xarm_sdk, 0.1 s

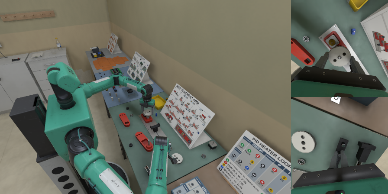R 450 -324 830, 0 0 -100, -87 -50 0, 9. L 557 82 903, 0 0 -100, 69 -72 0, 71. Base. Camera 183 -775 1713, 32 75 -58, 91 -42 -4
right.set_servo_cartesian([450.2, -324.0, 830.2, 179.9, -0.3, -60.2])
right.set_gripper_position(69)
left.set_servo_cartesian([557.3, 82.0, 902.6, -179.9, -0.1, 44.0])
left.set_gripper_position(545)
base.move(0.0, 0.0, 0.0)

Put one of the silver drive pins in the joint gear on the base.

right.set_servo_cartesian([450.3, -324.0, 829.4, 179.8, -0.3, -60.3])
right.set_gripper_position(0)
left.set_servo_cartesian([557.2, 82.1, 901.2, -180.0, 0.0, 44.0])
left.set_gripper_position(473)
base.move(0.0, 0.1, 0.0)
